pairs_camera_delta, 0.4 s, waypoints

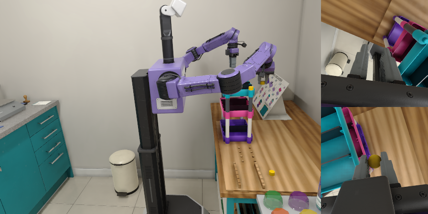R 565 -144 1331, 23 62 75, 95 3 -31, 24. L 495 -282 1652, 9 94 33, 8 32 -94, 25. Base. Camera 1550, -9 -94 -33

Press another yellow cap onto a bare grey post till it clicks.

R: position x=+6 y=-60 z=+124 rotation rx=+0.2 ry=+0.4 rz=-0.3 grip=-23 | L: position x=+0 y=+0 z=+0 | base forward=+0 left=+0 turn_left=+0.0
